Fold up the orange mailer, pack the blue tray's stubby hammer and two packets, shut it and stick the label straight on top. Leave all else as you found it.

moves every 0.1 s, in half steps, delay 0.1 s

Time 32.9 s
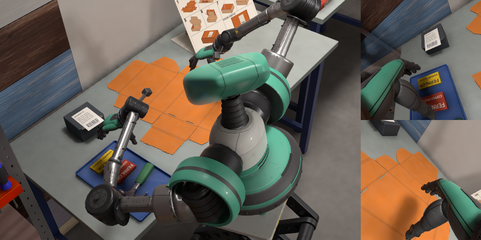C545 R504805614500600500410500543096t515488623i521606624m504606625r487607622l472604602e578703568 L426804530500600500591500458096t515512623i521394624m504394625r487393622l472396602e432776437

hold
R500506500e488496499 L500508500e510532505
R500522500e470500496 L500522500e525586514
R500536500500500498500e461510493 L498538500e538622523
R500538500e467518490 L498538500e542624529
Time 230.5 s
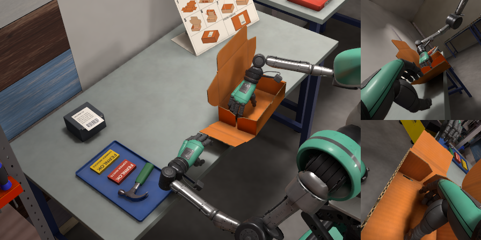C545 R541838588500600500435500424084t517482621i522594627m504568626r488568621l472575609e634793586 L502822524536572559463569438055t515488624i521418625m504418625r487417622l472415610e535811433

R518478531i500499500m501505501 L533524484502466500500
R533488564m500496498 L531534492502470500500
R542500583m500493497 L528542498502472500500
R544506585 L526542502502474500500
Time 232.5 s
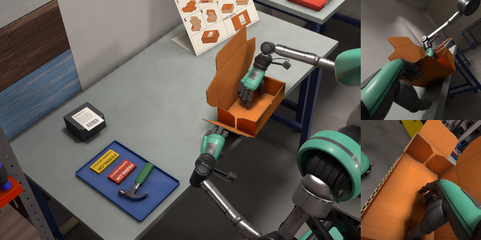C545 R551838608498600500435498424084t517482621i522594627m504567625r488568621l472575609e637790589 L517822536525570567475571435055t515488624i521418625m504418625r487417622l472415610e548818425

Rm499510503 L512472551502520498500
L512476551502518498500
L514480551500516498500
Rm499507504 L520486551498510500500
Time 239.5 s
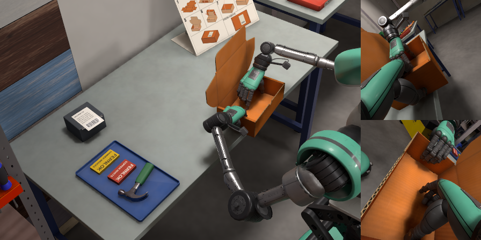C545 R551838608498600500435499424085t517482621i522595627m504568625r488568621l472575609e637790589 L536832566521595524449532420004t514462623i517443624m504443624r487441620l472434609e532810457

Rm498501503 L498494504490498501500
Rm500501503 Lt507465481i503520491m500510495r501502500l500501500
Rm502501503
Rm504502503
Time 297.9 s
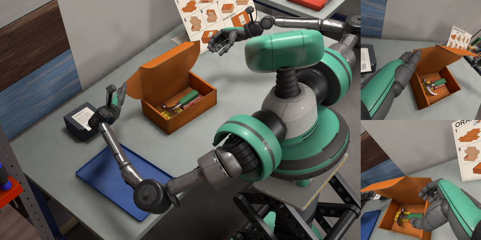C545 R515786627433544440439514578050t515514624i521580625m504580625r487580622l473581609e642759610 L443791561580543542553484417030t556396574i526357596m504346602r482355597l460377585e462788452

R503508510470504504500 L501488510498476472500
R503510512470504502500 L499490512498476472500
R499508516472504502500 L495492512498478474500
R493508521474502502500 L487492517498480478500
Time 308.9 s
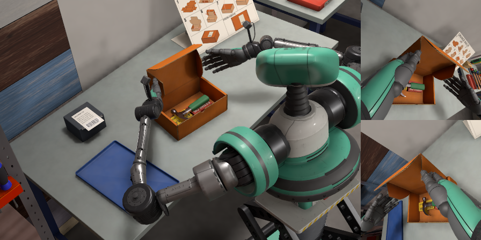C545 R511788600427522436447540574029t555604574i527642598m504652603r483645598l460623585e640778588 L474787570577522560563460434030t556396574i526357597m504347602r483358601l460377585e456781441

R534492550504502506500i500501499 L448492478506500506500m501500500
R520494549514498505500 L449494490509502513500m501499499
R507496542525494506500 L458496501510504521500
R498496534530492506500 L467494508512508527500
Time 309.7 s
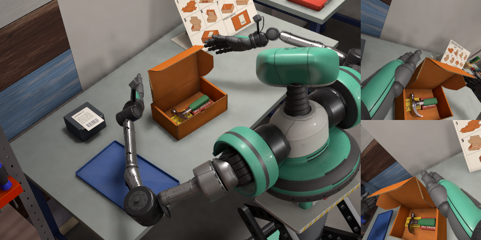C545 R517786617428535440439509579029t555604574i527643597m504653602r482645598l460623585e641780587 L458784569573535559566490425030t556396574i527357597m505347602r483358601l460377585e457782439

R494496529534490506500 L471496510512510533500
R494494529537492507500 L471494510514510533500
R494496529537492507500 L473494512514508533500
R494496529535492508500 L475496512512508533500
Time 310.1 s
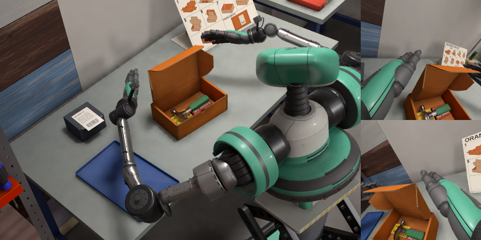C545 R515785623430547446434486574029t555604574i527643597m504653602r482645598l460623585e637783588 L452784571567546558560513421030t556396574i527357597m505347602r483358601l460377585e457785444

R494494529535492508500e478506506 L475496510512508533500
R494496529535492508500 L473496510512510533500
R496496528534490506500 L473496510512510533500
R494496529534490506500 L473496510512508533500
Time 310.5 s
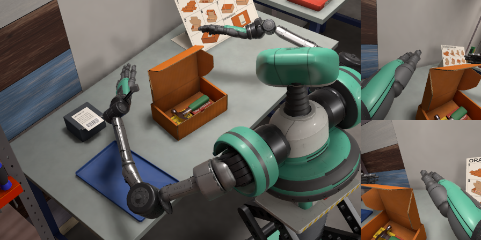C545 R514785629431556455431466563029t555604574i527643597m504653602r482645598l460623585e632785589 L446784573558556559548534419030t556396574i527357597m505347602r483358601l460377585e458788448

R494494529537492507500 L473498510512508533500
R494496527537492507500 L475496512512510533500
R496498524532492506500 L477496510512508531500
R497498516518496505500 L486498505507504520500
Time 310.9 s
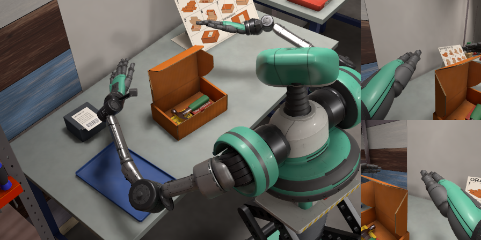C545 R513785636431564466429448547029t555604574i527643597m504653602r482645598l460623585e626788589 L440783576547564561532552421030t556396574i527357597m505347602r483358601l460377585e458790454

R500498504506498502500
hold
hold
R500500500 L500500500
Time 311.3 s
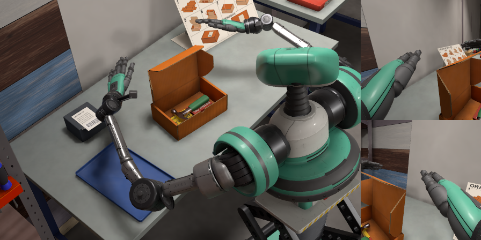C545 R513784637431565468429445543029t555604574i527643597m504653602r482645598l460623585e624788589 L439783576544565562529555422030t556396574i527357597m505347602r483358601l460377585e459791456

Lr500499499
Lt504502501i500502502
Lt520521513i498510511m500508507r500503503
Lt520550532i496519518m499523517r502511510l502503504
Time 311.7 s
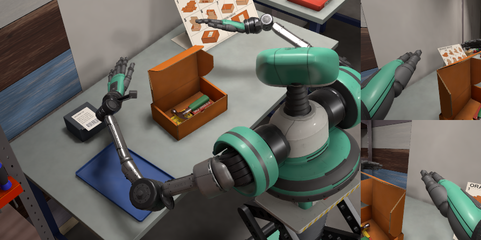C545 R513785637431565468429445543029t555604574i527643597m504653602r482645598l460623585e624788589 L438783576544565562529555422030t558398575i527358598m505347602r483357600l460377585e459791456

Lt497579545i495528521m499538521r503525517l505506507
Lt452592539i496527517m500533514r504526515l509513513
Lt445567522i498520510m500522508r503521510l509514512
Lt456540504m500512503r502514505l506509508
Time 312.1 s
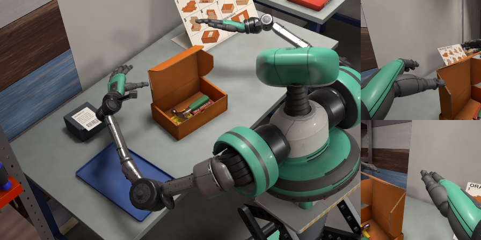C545 R513785637431565468429445543029t555604574i527643597m504653602r482645598l460623585e624788589 L438783576544565562529555422083t549484625i521387621m504385623r486383618l467386595e459791456

Lt480518497
Lt491509497m500504500r500504501l502503502
Rt502499500i500499501 Ll502503502
Rt516486508i498493508m500496504r500499501
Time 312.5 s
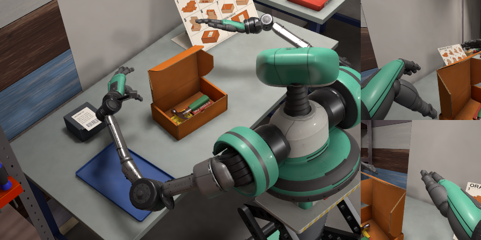C545 R513784637431565468429445543029t555604574i527643597m504653602r482645598l460623585e624788589 L438783576544565562529555422096t517511623i521395624m504394626r488393622l471394601e459791456

Rt523459526i497485515m500484513r501492508l501498503
Rt507429542i495472522m500466520r503483515l504495506
Rt467410543i496471519m500465517r504471519l508489512
Rt444421527m500470510r504471516l510484514
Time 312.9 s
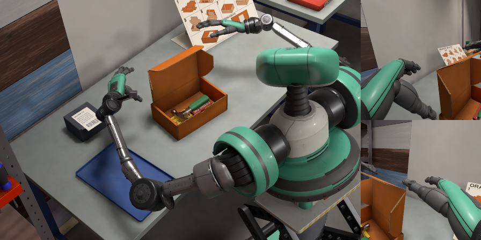C545 R513785637431565468429445543057t575554607i523623615m504629619r484633609l463620589e624788589 L438783576544565562529555422096t515512623i521395624m504394625r487393621l472395602e459791456

Ri499488506m500484504r502481508
Rt474475498r501490504l504492506
Rt489490497l502497502
Rt493496499
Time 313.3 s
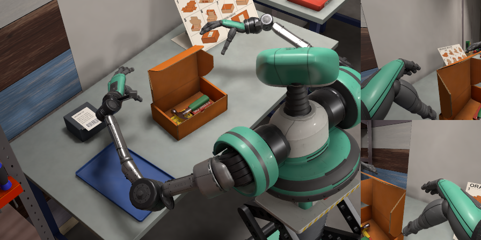C545 R513785637431565468429445543096t521490624i521606624m504607625r487608621l471606601e624788589 L438783576544565562529555422096t515512623i521395624m504394625r487393621l472395602e459791456

hold
Rt497503501i500497501m500499500r500499500 Lt500498501i500501501r500501500
R492498497504500502500t499511501i500491501m500493500r500494500l500496503 L505496508504502504500t500488502i500511502m500506500r500506500l500504503
R479494493513498507500t499513501i500486501m500488500r500488500l500491505 L514494521509504509500t500483501i500516501m500512500r500512500l500509505e501502514
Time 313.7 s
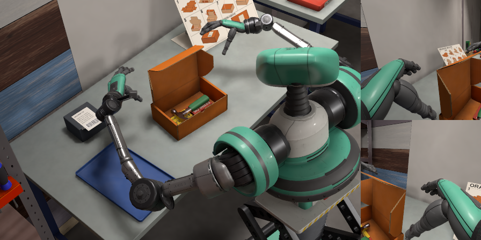C545 R513784637431565468429445543096t515489623i521604625m504606626r487606622l472605602e624788589 L438783576544565562528555422096t515512623i521395624m504394625r487394621l472395602e459791456

R469494490517496509500t500512500i500488500m500489500r500489500 L520494531511504513500m500512500r500512500
R467494488517494509500t500511500i500489500m500489500r500489500l500492504 L522496532511504515500t499490500i500509500m500512500r500512500l500507503
R469494488517496509500t500505500i500496500m500489500r500489500l500491503 L522494530513504515500t499496500i500504500m500510500r500505500l501508503
R471494488517496509500t500505500i500496500m500495500r500496500l500496502 L522494528511504515500t500497500i500504500m500505500r500505500l501508502
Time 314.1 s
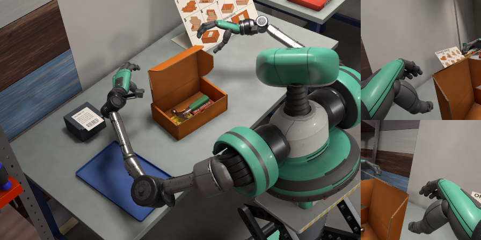C545 R506783635428564473431436534070t515505624i521588626m504592626r487592622l472594607e619790589 L442782583540564566520564426069t515494624i521412626m504409625r487409622l472406607e459792460

R477496486513496507500m500495500r500496500l500496501 L522496522509504511500i500499500m500501500r500505500
R481496481506498506500t500505500m500501500r500498500l500498500 L523496514506502506500t500493500i500502500m500500499
R486498477504500502500t500511500i500495500m500498500 L525498508t500499500i500501500m500502500r500502500
R490498475t500502500i500499500l500499500 L524498504500500502500t500495500i500503500m500502500
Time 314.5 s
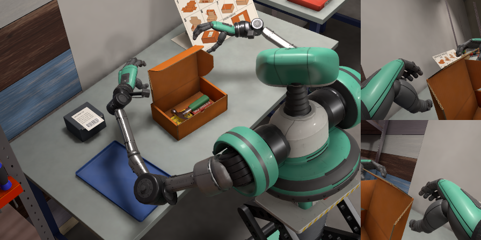C545 R501783632425563477433431528062t515509624i521586625m504587626r487587622l472588609e616793588 L447781587537563569514569429062t515490624i521414626m504412625r488414622l473413609e461794463

R494498476t500497500 L522498504t500503500i500501500
R493498480i500502500e508496499 L524498504i500499500m500501500
R491498483e506496502 L523498506t501503500i500499500
R489498483 L521498509t501502500
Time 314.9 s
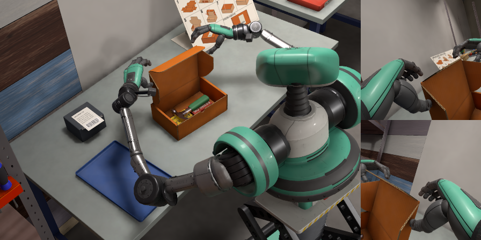C545 R499782628426563478433431527062t515509624i521585625m504586626r487586622l472588609e617793588 L452781588536563568514569429062t514492624i521415626m504414625r488414621l473412609e461794463

R489500483 L521500509t502501500
R487498483 L519500511
R491500487 L515500507
L508500503t503499500
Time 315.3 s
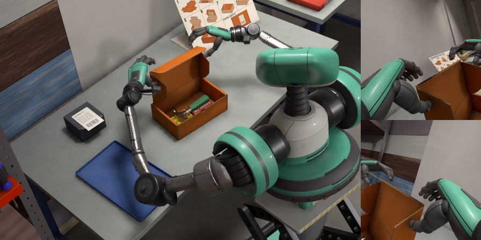C545 R497782624426563477433431527063t514507624i521585625m504586626r487586622l472588609e617793588 L455781590537563568514569429064t513493624i521415626m504414625r488414621l473412609e461795463

L504500502
Rt502501500 Lt504498501
Lt504498501
Rt502502500
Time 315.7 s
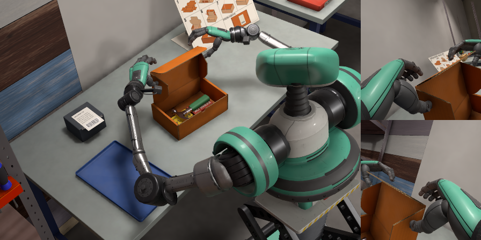C545 R497782624426563477433431527063t514507624i521585625m504586626r487586622l472588609e617793588 L456781590536563568513569429064t514493624i521415626m504414625r488414621l473412609e461795463

Lt504497500
Ri500499500m500499500r500499500l500498500 Lt503500500i500501500m500501500r500501500l500502500
R504502494502500504500t501502500r500495500l500496500 L506504496504500502500t501499500r500506500l500505500
R511506485507500508500t501513500i500494500m500496500 L513508487508500505500t501493500i500504500m500502500
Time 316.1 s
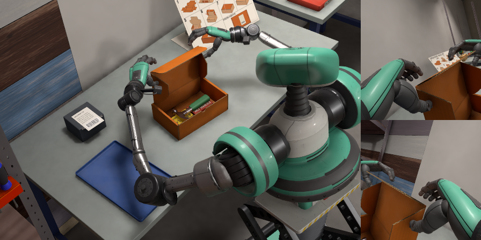C545 R497783624426563478433431527063t514507624i521585625m504585626r488586622l472586609e617793588 L456781590536563568513569429063t514493624i521415626m504415625r488414621l473414609e461795463

R515510481509500507500t502519498i500491499m500495499r500495500l500496500 L519510483511500507500i500503500
R517512481511500509500t501511500i500495500m500498500 L521512480511500507500t502493500i500504500m500503500r500503500l500502500
R518512477513500513500t501497500i500501500m500499500r500498500l500497500 L522514478513500509500t502494500i500504500m500504500r500504500l500504500
R522514472517500515500t501492501r500501500l500501500 L524516474517500515500t502495500i500505500m500504500r500504500l500505500
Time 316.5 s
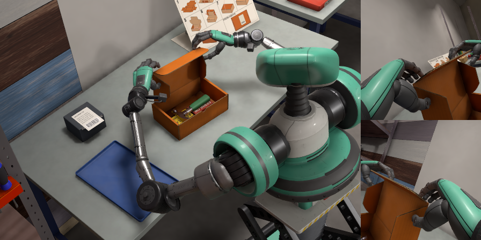C545 R500785620422560482438425522046t514520624i521579625m504582625r488580622l472582609e621797586 L459783587533560573509575434053t513486624i521419626m504417625r488420622l473418609e463798459

R524518468521500519500t501491501i500503500 L528518472523500518500t502503500i500499500m500501500r500498500l500498500
R526520466524500522500t502494500 L530520468526500520500i500499500r500496500
R528524466526500524500t502496500i500501500 L530526468528500522500t503505500
R528526468528498524500t502498500i500499500 L530528468528500524500
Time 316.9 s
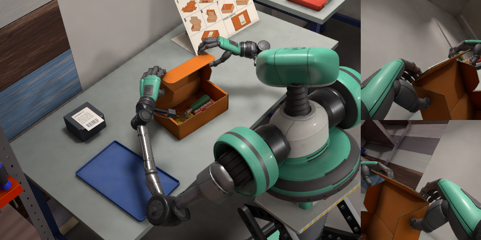C545 R505788614414550491449415509056t514511624i521582625m504581625r488581622l472583609e626806578 L465786580525551582499585448053t514486624i521418626m504419625r488420622l473418609e469807453

R520520476521500517500t501502500r500498500l500498500e503540454 L520522476521500517500t503503501e553546488
R509510489t501508500i500497500m500498500r500497500 L509512489e524518494
R502502498502500502500t501513499i500494500m500497500r500495500l500496500 L502504498502502502500t503501501i500502500
Rt501514499 L500504500t501498500i500501500r500503500l500502500
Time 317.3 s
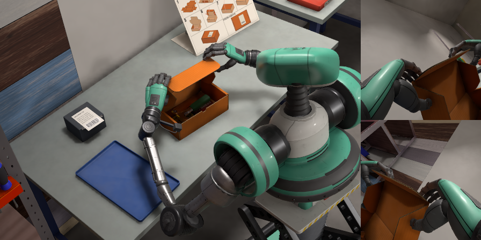C545 R508791610410543497457410498054t515512624i521582625m504581625r488579622l472581609e627815568 L468789577521543588490590459056t515489625i521417626m504419625r488419622l473417609e479816450

Rt501510499i500494499m500497499l500497500 Lt500492500i500504500m500502500r500505500l500504500
Rt500504500i500494500r500497500l500496500 Lt500492499
Rm500496500r500496500l500496500
Rt500501500m500498500 Ll500502500
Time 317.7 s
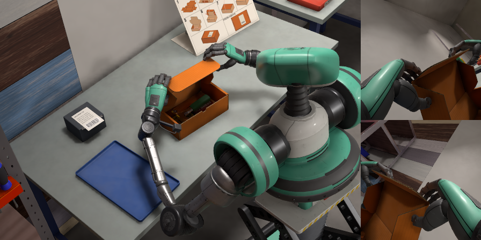C545 R508791610410543497457410498045t515519624i521580625m504578625r488575622l472577609e627815568 L468789577521543588490590458052t515486625i521417626m504421625r488423622l473421609e479816450

R502504498502500502500i500495500 L502504498502500502500i500506500m500502500r500501500
R511516485509500507500t501500500i500496500 L513514487509500507500t500495500
R522528474513500511500t500499500m499500500 L522526476513500511500t500496500r500501500l500501500
R528534470511500509500i500497499 L526532470511500509500t501498500i500505500r500501500
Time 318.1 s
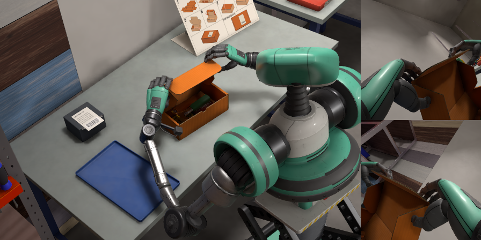C545 R510792608408540498461408495046t515518624i521580626m504577625r488572622l472575609e627817566 L469791575520540590487592462050t514485624i521416626m504422625r488424622l473422609e482818449

R526532472508500503500t501499500 L524530472505500508500m500499500
R521524480509498491500t502500500 L516524477495502512500t502500500i500504500
R515514487515496481500t502500500 L511514481485504517500i500503500
R514508493520494474500i499498500e541460539 L505508486478506524500t502500500m500499500
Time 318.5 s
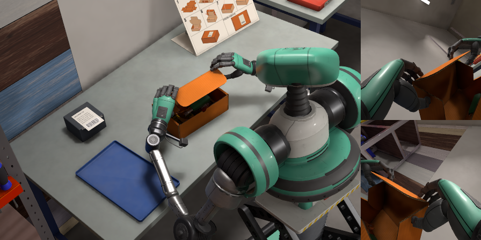C545 R515798603409541501459410487047t514516624i522579625m503578625r488572622l472575609e630820558 L473797569517541590479591463050t514485624i521417626m504422625r488425622l473423609e489822444

R512504495520494474500e537456543 L501504488478506526500t502500500
R508502499513496485500e522470528 L498500494487504517500
Re507488510 L498500498494502504500t501500500
Rt501500500
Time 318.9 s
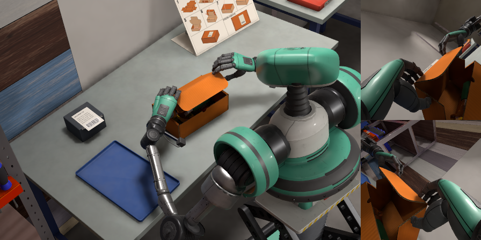C545 R517799602415553503448418476048t515516624i521580625m503578625r488572622l472575609e637813565 L474798567513553584466582454053t515486624i521416626m504421625r488425622l473423609e480815439

hold
R502496504500500498500i500498500 Li499503499
R515480513t500501500i500499500
R524466520498504494500t500499500i500501500m500501500r500501500l500501500
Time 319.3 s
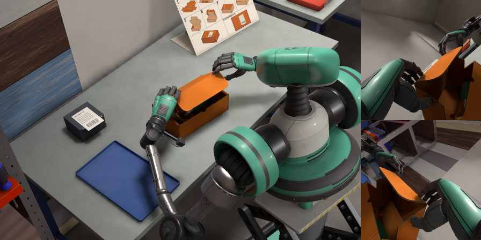C545 R518798603416554503447419475048t515516624i521579625m503578625r488572622l472575609e638812566 L474798567514553583466582453053t515486624i521416625m504421625r488425622l473423609e480814439

R517462513493510486500t499496500i500505500m500504500r500506500l500506500
R502466500488516477500t500490500i500510500m500510500r500514500l500515500
R493474492486518473500t500486500i500514500m500514500r500519500l500518498
R493476490486520473500t500485500i500514500m501515500r500518500l500515496
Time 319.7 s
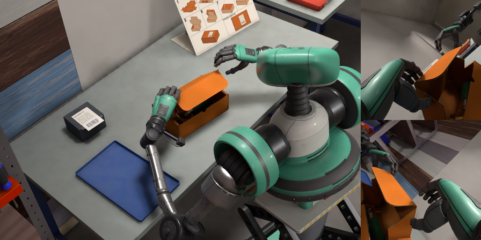C545 R520792605423564506436424485060t515510624i521586625m503584625r488581622l472586610e644803572 L474798567514553583466582453053t515486624i521416625m504421625r488425622l473423609e480814439

R493478490486520473500i500508500r500512499l501508497
R493478492484520471500l501503499
R491480493484522471500
R491480493484522471500l500501500
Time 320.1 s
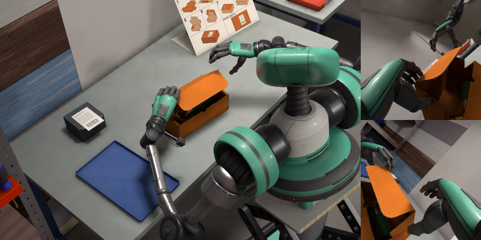C545 R519788604439579508421438502084t515497624i521597625m504596625r487597621l472597606e648785581 L474798567514553583466582453053t515486624i521416625m504421625r488425622l473423609e480814439

R489480493484522471500l500501500
R487482491486522471500
R483486487486522471500
R479490483486522473500
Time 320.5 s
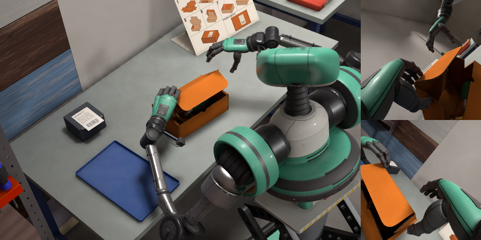C545 R518785601458590507412457521085t515497624i521597625m504596625r487597621l472597606e639783587 L474798567514553583466582453053t515486624i521416625m504421625r488425622l473423609e480814439

R474496480486522473500
R468504476486520471500
R462510471486520471500
R458514467486520471500
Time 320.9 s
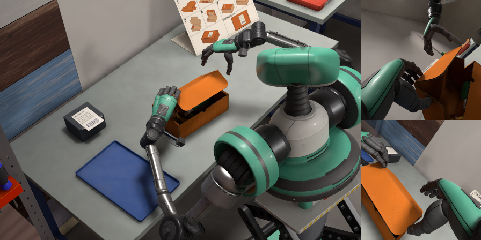C545 R513785597478598502410479539085t515497624i521597625m504596625r487597621l472597606e623783592 L474798567514553583466582453053t515486624i521416625m504421625r488425622l473423609e480814439

R457516465486520471500
R457516465486520471500
R455518465486520471500
R458520467486518473500
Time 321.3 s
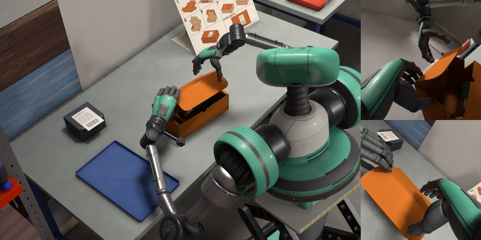C545 R504789589499600492415503553085t515497624i521597625m504596625r487597621l472597606e602780593 L474798567514553583466582453053t515486624i521416625m504421625r488425622l473423609e480814439

R462526477488516477500
R467534488493512482500
R474544504
R481546515
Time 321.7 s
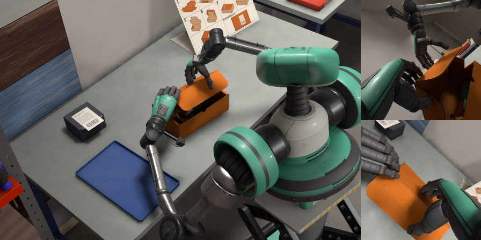C545 R497795585513598484423520560085t515497624i521597625m504596625r487597621l472597606e587778590 L474798567514553583466582453053t515486624i521416625m504421625r488425622l473423609e480814439

R491532513
Ri500499500 Lm500498500r500494500l500494500
R502504500 Lt500501500
hold
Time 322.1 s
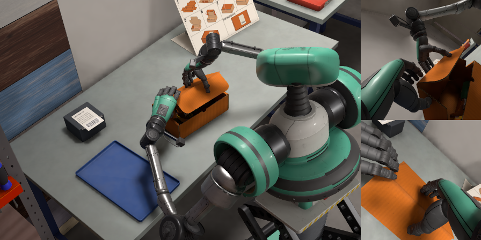C545 R495800587513598485423520561084t515497624i521596625m504597625r487597621l472597606e586780589 L473798567514554583466582453052t515486624i521419625m504420625r488422622l473420609e480814439

L494496500t500496500i500503500m500504500r500505500l500505500
Rm499500500 L468480498498500500500t500490500i500509500m500510500r500512500l500512500
L444466500494500500500t500488500i500512500m500512500r500512500l500513500
L445472516484500501500t500489500i500511500m500512500r500512500l500512500e445454520
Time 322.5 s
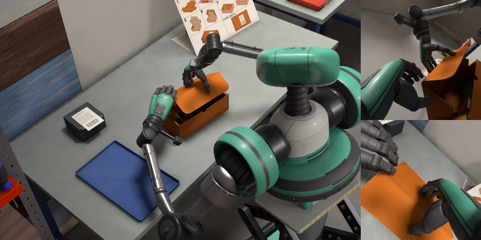C545 R495800587513598485423519561085t515497624i521596625m504597625r487597621l472597606e586780589 L469795566514554583466581452041t515481624i521424625m504426625r488428622l472426609e478813440

L460490533472498502500t500490500i500511500m500511500r500505500l500505500
Rm501500500 L471500540466496504500t500492500i501506501m500505500r500505500l500505500
L477504542464496505500t500497500m500504500r500503500
L477506544462494503500i501500500m500501500
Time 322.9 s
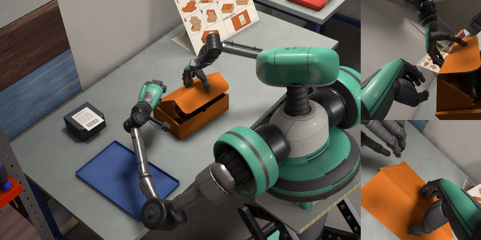C545 R495800587513598485423519561084t515497624i521596625m504597625r487597621l472597606e587780589 L461794573511570571465569437018t515469624i521436626m504437625r488436622l472434609e467803446

L477506546462494503500t500493498i500504498m500504499
L477506546464494505500t500498500i500503500m500501500
L477506546464496505500t500495499i499504500m500501500
L477506546462496503500t500492498i499505499m500502499
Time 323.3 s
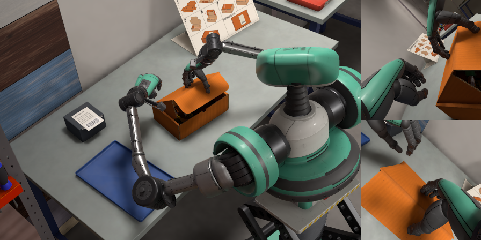C545 R495800587513598485423519561084t515497624i521596625m504597625r487597621l472597606e587780589 L456796581507587549466549419012t515466624i521439625m504440625r488438622l472436609e460793460

L479506546462496503500t500502500i500499500m500499500
L479508546464496505500i500498500
L481508545466496504500
L487512547468496504500
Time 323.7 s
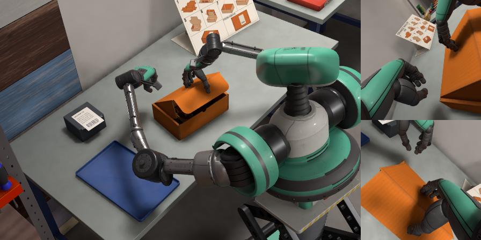C545 R495800587513598485423519561084t515497624i521596625m504597625r487597621l472597606e586780589 L451798590505597524468524409012t515466624i521439625m504439625r488438622l472436609e460784478

L500520550472496504500
L522532555482498503500
L542544559492498503500
L557552562
